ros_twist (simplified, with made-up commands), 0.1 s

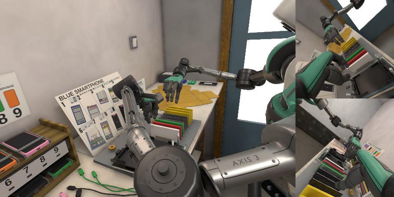R 482 -150 161, 1 48 -88, 0 88 48, 79, tips 15 -1 125, 24 94 125, 6 93 125, -10 40 66, -21 39 60. L 513 23 151, 9 -16 -98, 2 99 -16, 18, tips 15 -30 124, 24 -61 126, 6 -64 125, -10 -40 66, -22 -39 60. Base. Camera 198 558 494, 47 -79 -38, -87 -48 -9

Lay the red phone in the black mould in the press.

right_twist: {linear: {x: -0.004, y: -0.082, z: 0.007}, angular: {x: 0.22, y: 0.00, z: 0.04}}
right_gripper: {position: 0.079}
right_thumb: {thumb_x: 0.000, thumb_y: 0.000, thumb_z: 0.000}
right_index: {index_x: 0.000, index_y: 0.000, index_z: 0.000}
right_middle: {middle_x: 0.000, middle_y: 0.000, middle_z: 0.000}
right_ring: {ring_x: 0.000, ring_y: 0.000, ring_z: 0.000}
right_little: {little_x: 0.000, little_y: 0.000, little_z: 0.000}
left_twist: {linear: {x: 0.013, y: -0.207, z: -0.087}, angular: {x: 0.26, y: -0.12, z: 0.02}}
left_gripper: {position: 0.001}
left_thumb: {thumb_x: 0.010, thumb_y: -0.161, thumb_z: -0.040}
left_index: {index_x: -0.010, index_y: 0.081, index_z: -0.019}
left_middle: {middle_x: 0.000, middle_y: 0.080, middle_z: -0.030}
left_ring: {ring_x: 0.000, ring_y: 0.000, ring_z: -0.020}
left_little: {little_x: 0.004, little_y: -0.003, little_z: -0.022}
cmd_vel: {linear: {x: 0.000, y: 0.000}, angular: {z: 0.00}}
